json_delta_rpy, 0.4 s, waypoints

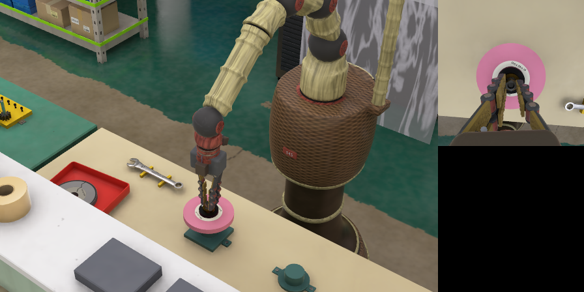R 703 71 143, 0 0 -100, 23 -97 0, 18. Camera 1714 1014 1431, -59 -52 -62, -67 74 0

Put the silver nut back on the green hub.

{"arm": {"position": {"x": 0.3, "y": -0.9, "z": -1.8}, "rotation": {"roll": 0.5, "pitch": -0.2, "yaw": -54.3}, "grip": 0.11}}
